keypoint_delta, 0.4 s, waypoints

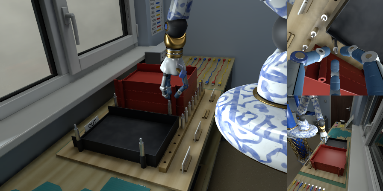R 75 370 783, -9 100 3, -96 -9 28, 23, tips 0 -19 146, 17 10 146, -17 10 146. Base. Camera 519, -4 42 90, 100 8 0

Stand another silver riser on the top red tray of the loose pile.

R532533449494500498506501505t500501500i500500500m501499500 B500500500
